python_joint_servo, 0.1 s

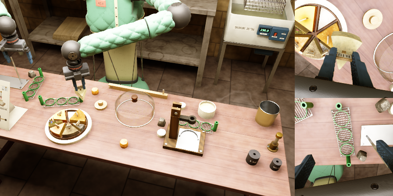R joints -29 123 17 124 107 -62 43, 608 -415 224, 0 0 -100, 0 -100 0, 110. L joints 101 21 -103 94 -80 81 -86, 789 -49 218, 0 0 -100, -39 92 0, 26. Torso joints 576. Base. Camera 1754 325 1093, -72 -4 -69, -6 100 1
right.servo_j([-0.501, 2.142, 0.305, 2.165, 1.863, -1.087, 0.754])
right.gripper.move(0.110)
left.servo_j([1.768, 0.375, -1.792, 1.637, -1.404, 1.409, -1.507])
left.gripper.move(0.026)
torso.move(0.576)
base.move(0.000, 0.000, 0.000)

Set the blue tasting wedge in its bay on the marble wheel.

left.servo_j([1.731, 0.299, -1.780, 1.578, -1.423, 1.400, -1.737])
left.gripper.move(0.025)
